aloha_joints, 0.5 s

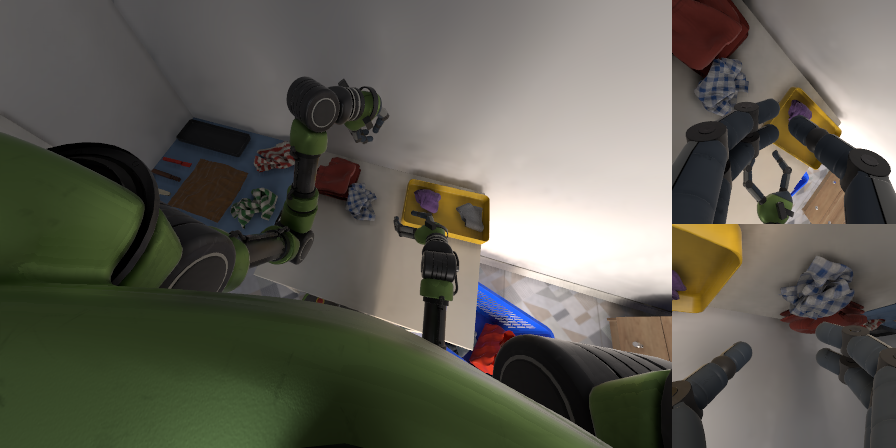R joints -8 -27 127 -14 -37 -99, 467 -112 912, 58 58 -58, -71 71 0, 51, tips 0 -35 146, 12 33 146, -12 33 146. L joints -9 19 136 30 -91 155, 552 71 1161, 45 -21 -87, 55 -70 45, 7, tips 0 12 146, 12 -12 150, -12 -11 150. Torso joints 629. Base. Camera 88 18 1610, 37 12 -92, 31 -95 0
[-0.159, 0.331, 2.379, 0.517, -1.582, 2.701, 0.05, 0.000, 0.012, 0.146, 0.012, -0.012, 0.150, -0.012, -0.011, 0.150, -0.145, -0.468, 2.210, -0.241, -0.646, -1.732, 0.40, 0.000, -0.035, 0.146, 0.012, 0.033, 0.146, -0.012, 0.033, 0.146, 0.629, 0.000, 0.000, 0.000]

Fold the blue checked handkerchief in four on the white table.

[-0.159, 0.331, 2.379, 0.517, -1.582, 2.701, 1.00, 0.000, 0.078, 0.145, 0.012, -0.074, 0.148, -0.012, -0.073, 0.149, -0.145, -0.467, 2.210, -0.241, -0.646, -1.732, 0.40, 0.000, -0.035, 0.146, 0.012, 0.034, 0.146, -0.012, 0.033, 0.146, 0.629, 0.000, 0.000, 0.000]
